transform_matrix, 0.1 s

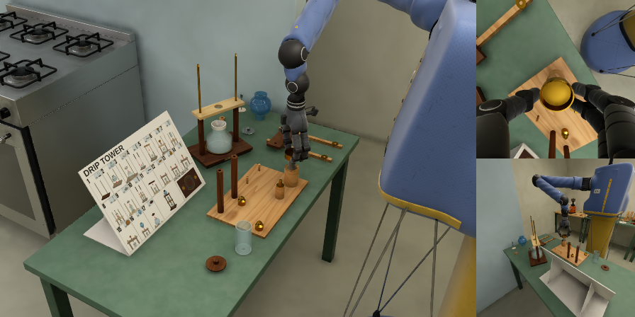R 521 -199 149, 0 -1 -100, -74 67 0, 49, tips 0 -36 176, 15 36 178, -15 35 178. Base. Camera 11 1191 1136, 38 -73 -57, -89 -46 0
matrix: -0.668 -0.744 -0.003 0.521 -0.744 0.668 -0.008 -0.199 0.007 -0.003 -1.000 0.149; gripper: 0.049; thumb: 0.000 -0.036 0.176; index: 0.015 0.036 0.178; middle: -0.015 0.035 0.178
base: 0.000 0.000 0.000

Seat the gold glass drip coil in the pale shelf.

matrix: -0.678 -0.735 -0.003 0.531 -0.735 0.678 -0.007 -0.201 0.007 -0.003 -1.000 0.191; gripper: 0.034; thumb: 0.000 -0.026 0.174; index: 0.015 0.029 0.176; middle: -0.015 0.028 0.176
